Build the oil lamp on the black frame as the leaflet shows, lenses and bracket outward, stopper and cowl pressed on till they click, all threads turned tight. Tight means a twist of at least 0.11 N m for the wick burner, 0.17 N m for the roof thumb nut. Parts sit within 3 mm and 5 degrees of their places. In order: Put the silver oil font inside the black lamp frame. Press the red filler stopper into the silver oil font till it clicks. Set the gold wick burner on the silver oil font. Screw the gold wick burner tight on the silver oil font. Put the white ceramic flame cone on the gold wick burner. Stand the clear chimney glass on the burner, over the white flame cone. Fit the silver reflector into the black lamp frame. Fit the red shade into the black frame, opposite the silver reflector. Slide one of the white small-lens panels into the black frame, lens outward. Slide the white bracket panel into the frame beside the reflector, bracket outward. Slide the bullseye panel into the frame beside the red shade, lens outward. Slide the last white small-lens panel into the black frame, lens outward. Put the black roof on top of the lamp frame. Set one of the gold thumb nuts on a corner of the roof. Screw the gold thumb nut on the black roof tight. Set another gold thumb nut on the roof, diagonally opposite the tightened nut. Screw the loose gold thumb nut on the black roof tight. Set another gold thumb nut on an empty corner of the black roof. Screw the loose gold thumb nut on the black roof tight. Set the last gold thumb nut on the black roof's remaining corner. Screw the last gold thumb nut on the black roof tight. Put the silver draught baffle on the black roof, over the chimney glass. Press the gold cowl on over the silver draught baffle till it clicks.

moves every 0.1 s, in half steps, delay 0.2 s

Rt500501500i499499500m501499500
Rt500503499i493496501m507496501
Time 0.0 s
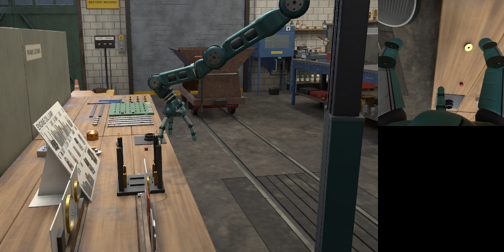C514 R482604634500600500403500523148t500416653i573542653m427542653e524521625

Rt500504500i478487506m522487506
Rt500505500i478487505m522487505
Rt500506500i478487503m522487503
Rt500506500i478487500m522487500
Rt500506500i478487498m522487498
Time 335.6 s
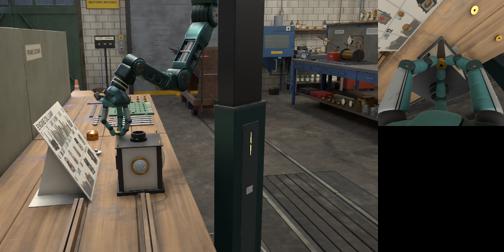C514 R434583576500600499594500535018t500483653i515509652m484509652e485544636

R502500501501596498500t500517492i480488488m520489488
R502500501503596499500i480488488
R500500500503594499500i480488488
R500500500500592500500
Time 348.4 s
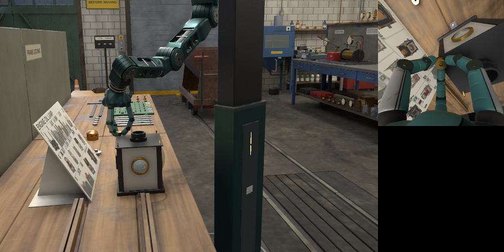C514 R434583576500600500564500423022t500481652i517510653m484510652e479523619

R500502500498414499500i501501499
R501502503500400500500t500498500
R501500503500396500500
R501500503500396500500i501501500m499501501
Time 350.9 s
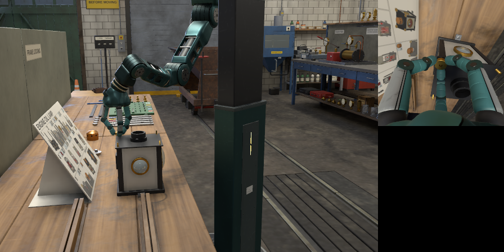C514 R434584577500600500593500463019t500482652i515509652m484509652e483533625

R499496502500560500500t500512495m514492493
hold
R500498500500502500500t500509496i489493495m511493495
Rt500507497i492495496m508495496
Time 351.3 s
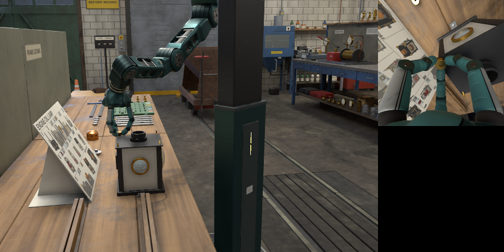C514 R434584577500600500559500419019t500482652i515509652m484509652e478522619

Rt500506497i493495496m507495496
R500498500i494496497m506496497
Rt500505498i494496497m506496497
Rt500506498i494496497m506496497
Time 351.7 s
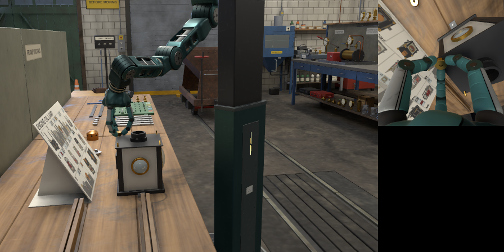C514 R434583576500600500559500420020t500482652i516509652m484509652e478522619

R499496497t500507497i493495496m507495496
hold
Rt500506497i493495497m506496497
Rt500507497i492495496m507495497
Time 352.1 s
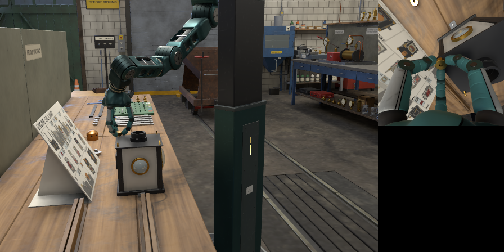C514 R434583576500600500560500420020t500482652i516509652m484509652e478521618

Rt500508496i491494495m508494496
R500498500500498500500t500504498i495497498m504497498
R500496500500494500500t500500501i500500501m499500500
R501496498500490500500t500499500i501501500
R500498500500486500500t500498500i501501500m499501500
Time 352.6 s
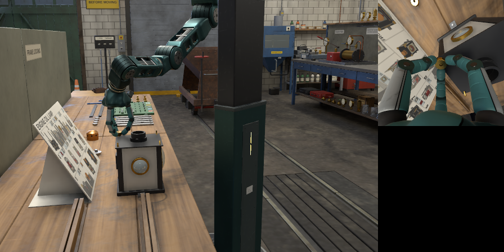C514 R434583576500600500561500421021t500481653i517510653m484509652e478522619

R500500500500464500500t500498499i502501499m498501500
R500502500498428499500t500498500m497502500
R502502501498404499500t500498500i502501500
R501500503499398502500i502501500
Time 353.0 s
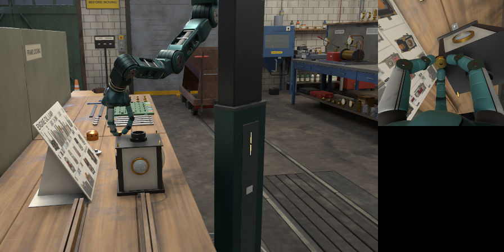C514 R434583576501600500582499443026t500478653i519511653m482510652e481530623

R500500504499396502500t500499500
R500500504500396500500t500499500
R499500502500398500500m499500500
R498500499500398500500
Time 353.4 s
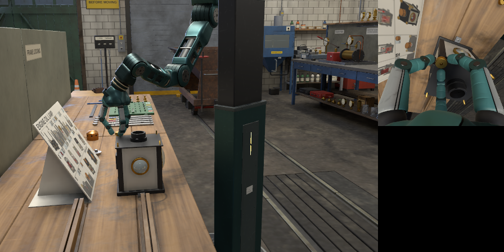C514 R434583576501600500598499518029t500477653i520512653m480511652e485542633

R500500500499420502500
R499500502497462501500
hold
hold
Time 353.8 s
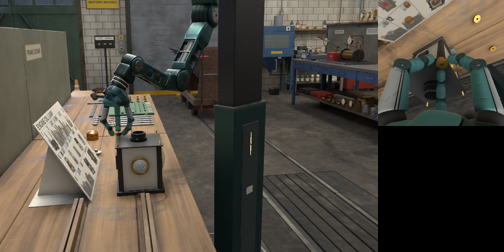C514 R434583576499600500574500568030t500476653i521512653m480512652e484546639

hold
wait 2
R501502503
hold
hold
